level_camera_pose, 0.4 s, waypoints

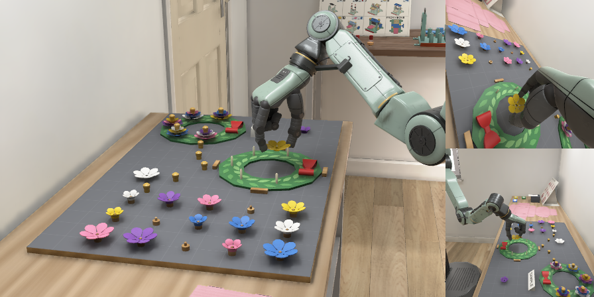R 103 464 1270, -3 100 -2, -92 -3 -38, 29, tips 20 22 149, 20 88 150, 8 52 87, -14 49 78. Camera 550, -1 35 94, 100 3 0
R526616568497600498408497462029t500500500i500500500m500500500r500500500

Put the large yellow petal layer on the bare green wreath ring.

R533617587498600498418498443026t500502500i500498500
